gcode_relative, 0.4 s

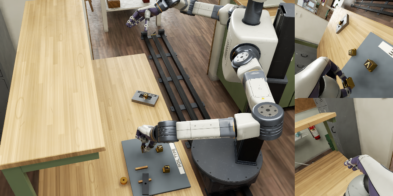R 584 -77 265, 33 70 -64, 88 -47 -6, 96, tips 15 -12 123, 21 106 124, 4 106 125, -13 107 122, -28 104 102. L 452 529 66, 35 14 -93, -37 93 0, 6, tips 15 -31 125, 15 -61 126, 7 -44 64, -10 -42 56, -22 -42 52. Base. Camera 326 1281 1004, 11 -74 -66, -99 -15 0

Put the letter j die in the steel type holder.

T2 G91 G1 X10.4 Y-52.2 Z7.2 A-1.0 B0.2 C16.5 S0.0
T2 M100 (ring) -0.7 -2.4 -1.1
T2 M100 (little) -0.7 -0.7 -1.6
